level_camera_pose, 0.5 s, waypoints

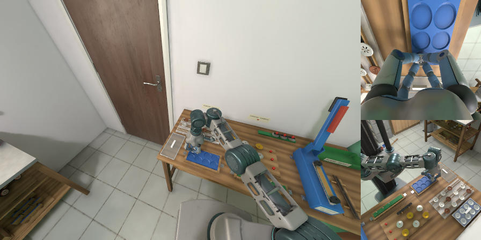R 84 665 425, 0 100 0, -91 0 -40, 19, tips 0 -19 157, 19 0 157, 0 19 157, -19 0 157. Base. Camera 713, 0 70 72, 100 0 0
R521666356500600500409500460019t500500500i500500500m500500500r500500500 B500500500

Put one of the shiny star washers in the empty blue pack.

R521669356500600500409500460004t500509495i485500493m500485493r515500493
